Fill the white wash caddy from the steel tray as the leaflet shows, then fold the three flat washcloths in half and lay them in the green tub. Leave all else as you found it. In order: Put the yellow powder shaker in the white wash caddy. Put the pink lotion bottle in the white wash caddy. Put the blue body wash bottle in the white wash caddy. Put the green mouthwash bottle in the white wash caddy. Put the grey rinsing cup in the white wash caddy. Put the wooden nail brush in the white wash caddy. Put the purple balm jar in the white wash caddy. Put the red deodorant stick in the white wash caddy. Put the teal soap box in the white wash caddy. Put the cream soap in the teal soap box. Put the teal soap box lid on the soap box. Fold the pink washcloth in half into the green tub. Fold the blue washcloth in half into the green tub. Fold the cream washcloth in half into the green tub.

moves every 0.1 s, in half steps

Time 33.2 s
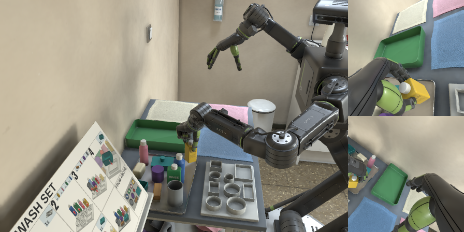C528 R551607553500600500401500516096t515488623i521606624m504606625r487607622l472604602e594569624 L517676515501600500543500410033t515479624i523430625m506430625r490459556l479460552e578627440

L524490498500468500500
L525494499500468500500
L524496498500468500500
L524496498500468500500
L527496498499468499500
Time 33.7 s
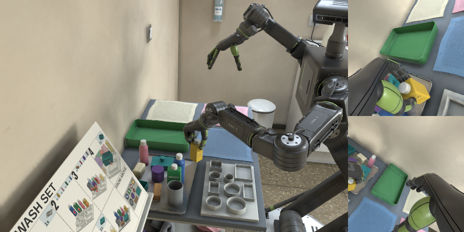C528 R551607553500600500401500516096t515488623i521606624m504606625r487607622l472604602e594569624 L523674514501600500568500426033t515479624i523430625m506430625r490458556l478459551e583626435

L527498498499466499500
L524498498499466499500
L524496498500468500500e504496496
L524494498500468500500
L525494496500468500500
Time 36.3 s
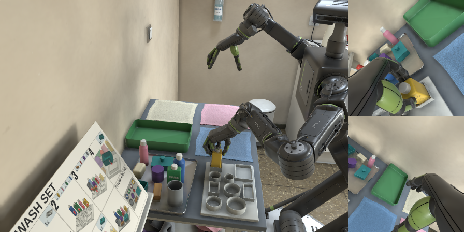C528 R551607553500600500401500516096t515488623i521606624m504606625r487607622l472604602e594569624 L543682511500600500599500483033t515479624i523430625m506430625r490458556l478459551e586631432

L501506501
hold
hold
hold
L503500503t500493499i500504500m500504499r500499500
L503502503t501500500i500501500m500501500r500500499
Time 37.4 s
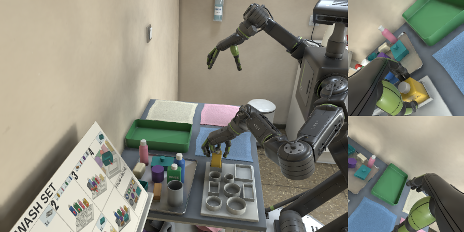C528 R551607553500600500401500516096t515488623i521606624m504606625r487607622l472604602e594569624 L543684511500600500599500483053t515488624i524420625m506420625r490460558l478460553e587631432

Lm500498500
Ll500500502
Lr500500502l500500502
Lr500500502
Lr500500502l500500502
hold
Lr500500501l501500501
hold
L503496503t500503500i500497500m500497500
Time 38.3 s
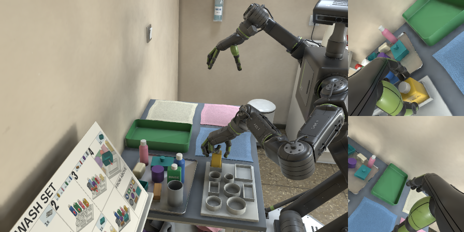C528 R551607553500600500401500516096t515488623i521606624m504606625r487607622l472604602e594569624 L543684511500600500599500483056t515489624i524418625m506418625r490460566l479461559e587631432

L503486503
L501472501
L500454500
L499444501
L485444502
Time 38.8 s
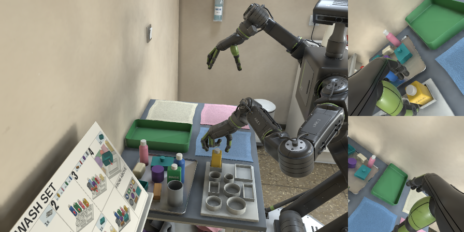C528 R551607553500600500401500516096t515488623i521606624m504606625r487607622l472604602e594569624 L543675511500600500599500483062t515492624i524415625m506415625r490460566l479461559e586628432

L469448504
L449456505
L437466507
L430472508e474486522
L427476508
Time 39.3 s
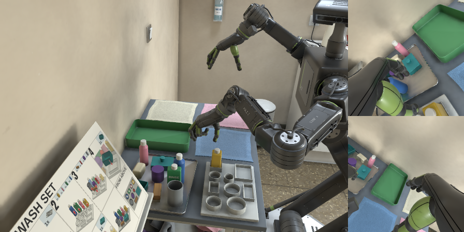C528 R551607553500600500401500516096t515488623i521606624m504606625r487607622l472604602e594569624 L528665512501600500599500483062t515492624i524415625m506415625r490460566l479461559e580624437

L427484508
L427492511
L427498511
L425502513
L425504513
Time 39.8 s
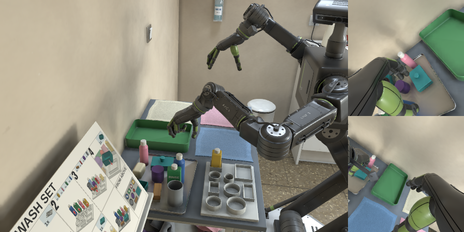C528 R551607553500600500401500516096t515488623i521606624m504606625r487607622l472604602e594569624 L508664515501600500599499483062t515492624i524415625m506415625r490460566l479461559e573624446

L425502513
L425502513e471496549
L425502513e472492551
L425502513
L425502513
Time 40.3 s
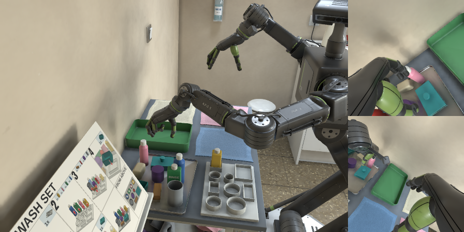C528 R551607553500600500401500516096t515488623i521606624m504606625r487607622l472604602e594569624 L487665518501600500599499483062t515492624i524415625m506415625r490460566l479461559e565623460

L432502511
L441502511
L454500509
L469500507
L486498503
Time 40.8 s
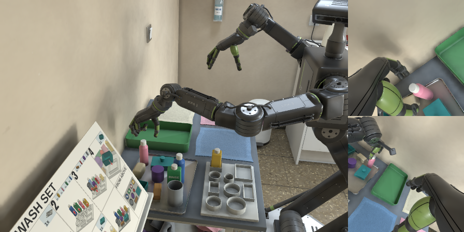C528 R551607553500600500401500516096t515488623i521606624m504606625r487607622l472604602e594569624 L472666520501600500599499483062t515492624i524415625m506415625r490460566l479461559e561622475

hold
L503496500500500503500
hold
hold
L499504501
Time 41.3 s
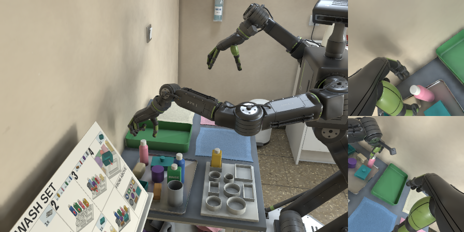C528 R552607553500600500401500516096t515488623i521606624m504606625r487607622l472604602e594569624 L471666520499600500599501483062t515492624i524415625m506415625r490460566l479461559e561622475

L497512500499500499500
L496520502
L496524502499500499500
L496530502
L496532502
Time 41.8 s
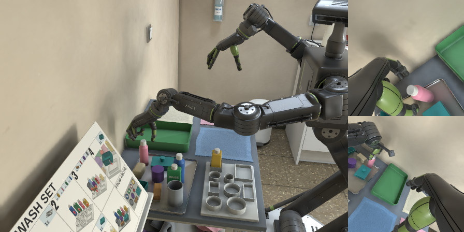C528 R551607553500600500401500516096t515488623i521606624m504606625r487607622l472604602e594569624 L469672520501600499599499483062t515492624i524415625m506415625r490460566l479461559e560624479

L500534500
L503536500
L503534503
L501528501
L504522501
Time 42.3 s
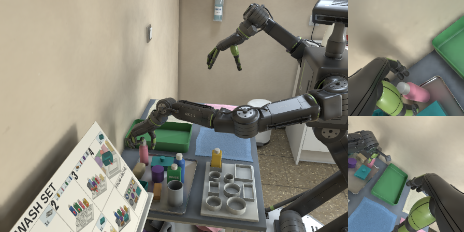C528 R551607553500600500401500516096t515488623i521606624m504606625r487607622l472604602e594569624 L469682520501600499599499483062t515492624i524415625m506415625r490460566l479461559e561628481

L503514500
L503506500
L504500501
hold
hold
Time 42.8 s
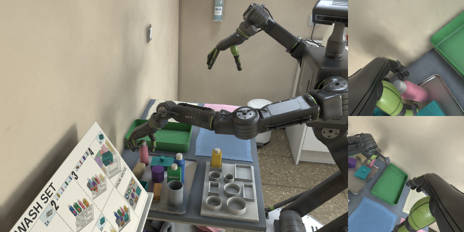C528 R551607553500600500401500516096t515488623i521606624m504606625r487607622l472604602e594569624 L469685520500600499599499483062t515492624i524415625m506415625r490460566l479461559e561629482

hold
hold
hold
L504496498
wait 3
Lt500494500i500505500m500505500
hold
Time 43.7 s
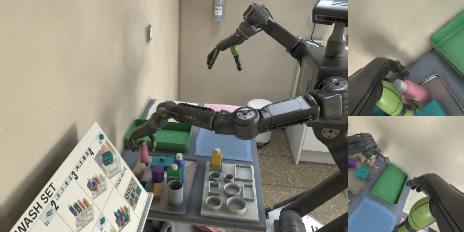C528 R551607553500600500401500516096t515488623i521606624m504606625r487607622l472604602e594569624 L469684519500600499599499483060t515491624i524416625m506416625r490460566l479461559e561629481

Lt500494500i500505500m500505500
Lt500496500i500505500m500505500
Lt500496500i500505500m500505500
Lt500496500i500505500m500505500
Lt500496500i500505500m500505500
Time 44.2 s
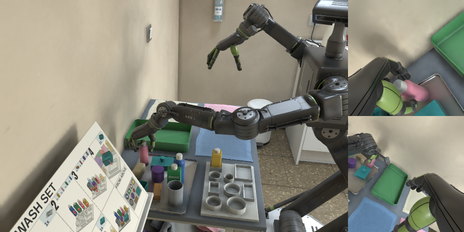C528 R551607553500600500401500516096t515488623i521606624m504606625r487607622l472604602e594569624 L469684519500600499599499483043t515483624i524425625m506424625r490460566l479461559e561629481

Lt500496500i500505500m500505500
Lt500496500i500505500m500505500
Lt500496500i500505500m500505500
Lt500496500i500505500m500505500
Lt500501500i500505500m500505500
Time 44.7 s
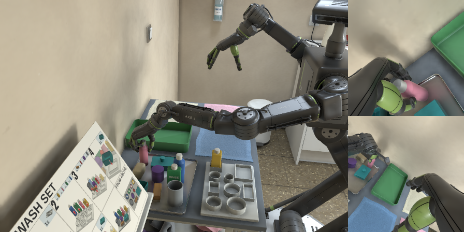C528 R551607553500600500401500516096t515488623i521606624m504606625r487607622l472604602e594569624 L469684519500600499599499483032t515478624i524432626m506432626r490460566l479461559e561629481

Lt500498500i500502500m500501500
Lt501491499i500503499m500502499r500499499l500500499
Lt501484497i499504498m500504498r500500497l500500497
Lt501484496i499506498m500506497
Lt501485496i499509498m500508497r500500497l501500497
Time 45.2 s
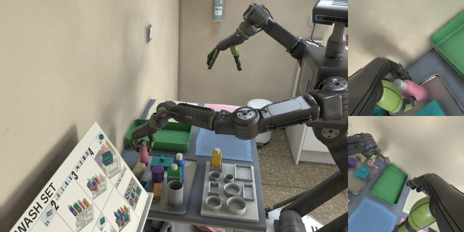C528 R551607553500600500401500516096t515488623i521606624m504606625r487607622l472604602e594569624 L469684519501600499599499483029t515476624i524432625m506433625r490460563l479461557e561629481

Lt501486497r500500497
Lr500500497l501499498
Lr500500497l500500498
hold
L503492500t501485497r500499497l500500498
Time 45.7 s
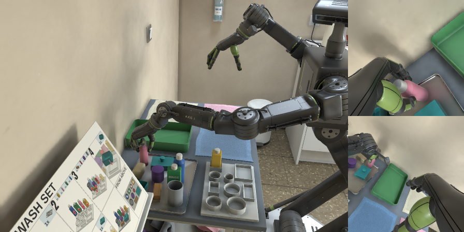C528 R551607553500600500401500516096t515488623i521606624m504606625r487607622l472604602e594569624 L469684519500600499599499483028t515477624i524433625m506434625r490460559l479461554e561629481

L504484501
L503472503
L504462501r499499499l500499499
L504452501e491474497
L504444501
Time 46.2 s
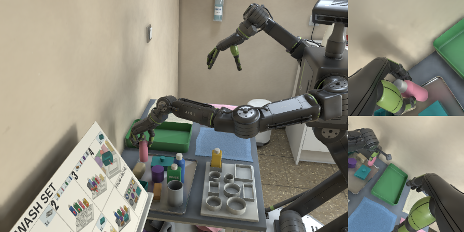C528 R551607553500600500401500516096t515488623i521606624m504606625r487607622l472604602e594569624 L469678519501600499599499483028t515477624i524434625m506434625r490459557l478459552e560626479

L511444500r500499499l500499499
L527452495
L542468490
L559484486
L569494485
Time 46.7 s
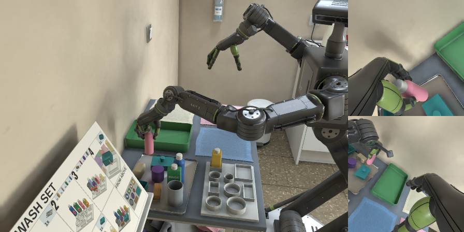C528 R551607553500600500401500516096t515488623i521606624m504606625r487607622l472604602e594569624 L477668518500600499599500483028t515477624i524434625m506434625r490458556l478458551e562624468

L573498483
L573498486499500499500e526504442
L572498487e526496445
L572498487t502484496m500506498r500499500
L572500485
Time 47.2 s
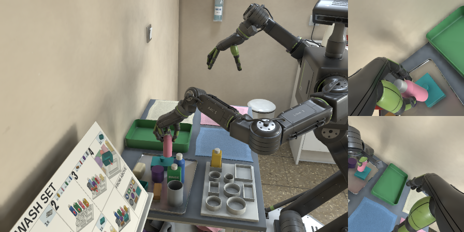C528 R551607553500600500401500516096t515488623i521606624m504606625r487607622l472604602e594569624 L496668513500600499599500483028t515477624i524434625m506434625r490458556l478458551e570625451

L570498483
L570498483
L569498482500500500500
L567498480
L567498478501498501500
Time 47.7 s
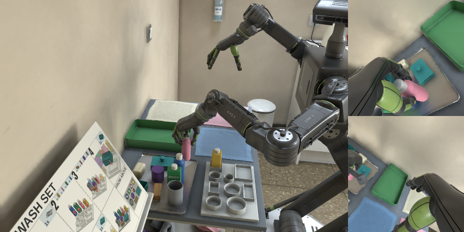C528 R551607553500600500401500516096t515488623i521606624m504606625r487607622l472604602e594569624 L514668508500600499599500483028t515477624i524433626m507433625r490457556l478458551e578625439

L568500476
L567502472
L564506469e544488459
L558506467e545484460
L554506468
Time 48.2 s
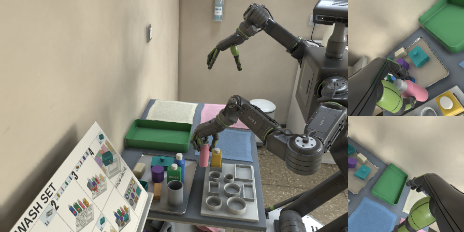C528 R551607553500600500401500516096t515488623i521606624m504606625r487607622l472604602e594569624 L531670499499600500599501484028t515477624i524433626m507433625r490457556l478458551e590623427

L547506473
L539508479
L532508486
L524508492
L513506498
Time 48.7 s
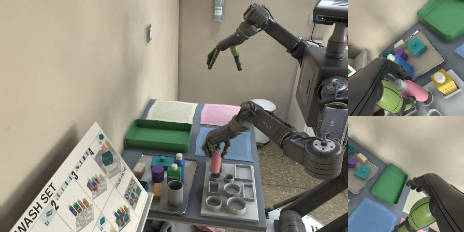C528 R551607553500600500401500516096t515488623i521606624m504606625r487607622l472604602e594569624 L540672494499600500599501484028t515477624i524433626m507433625r490457556l478458551e599621421

L507502501
hold
hold
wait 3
L500498503
hold
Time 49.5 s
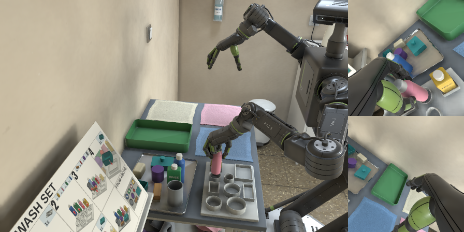C528 R551607553500600500401500516096t515488623i521606624m504606625r487607622l472604602e594569624 L541673494499600500599501484028t515477624i524433626m507433625r490457556l478458551e599622421

hold
hold
L501500501
L501504501501500499500
L501510501
L501514499t503485497
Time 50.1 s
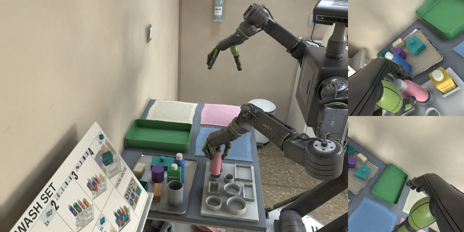C528 R551607553500600500401500516096t515488623i521606624m504606625r487607622l472604602e594569624 L540675494500600500599500484028t515477624i524433626m507433625r490457556l478458551e599622421

L503518500501500501500
L501518501
L501516501
L501514501
L503512503
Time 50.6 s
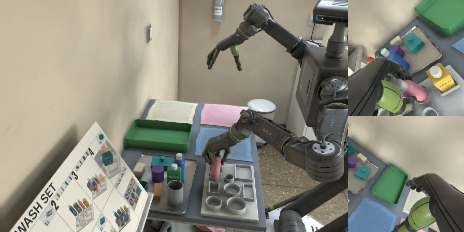C528 R551607553500600500401500516096t515488623i521606624m504606625r487607622l472604602e594569624 L540680493500600501599500484028t517477624i524433626m507433625r490457556l478458551e599624421

L503508503
hold
hold
Lt501484496
hold
Lt500488498i499507499m500504499
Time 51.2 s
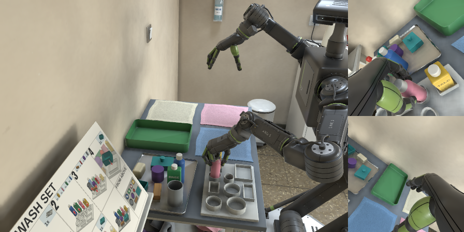C528 R551607553500600500401500516096t515488623i521606624m504606625r487607622l472604602e594569624 L540682494500600501599501484028t516477624i524433626m507433625r490457556l478458551e599624421

L501498501t500496500i499502500m500502500
Lt500501500i500499500m500499500
Lt501503500i500497500m500497500
Lt501505499i500495499m500495499
Lt500514499i500484499m500485499r500501502l500501503
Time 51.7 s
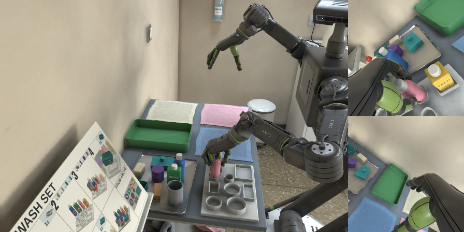C528 R551607553500600500401500516096t515488623i521606624m504606625r487607622l472604602e594569624 L540682494500600501599501484035t517480625i524430626m507430625r490457556l478458551e599624421

Lt499509500i500487500m500487500r500502506
Li500492500m500492500r500501504l501502506
Lt499500500l501501503
Lr500500502
Ll500500502
Lr500500502
Lr500500502
